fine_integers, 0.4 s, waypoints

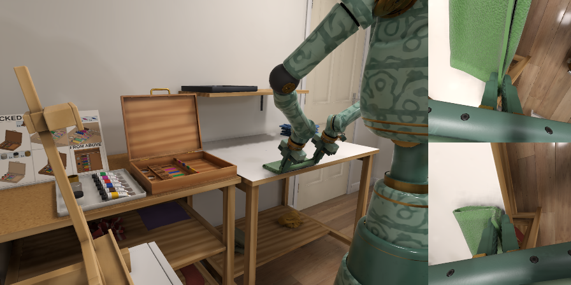R 418 -98 28, 43 -1 -90, -90 0 -43, 8. L 414 123 27, 43 0 -90, -90 1 -43, 8. Base. Camera -347 945 397, 83 -51 -23, -53 -85 0
41797,-9765,2826,-19789,19775,-4511,835,41353,12307,2672,-19666,19828,-4391,798,0,0,0

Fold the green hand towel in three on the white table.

41973,-9801,2454,-20150,20211,-3928,645,41497,12429,2319,-20101,20267,-3744,659,4,-3,-1
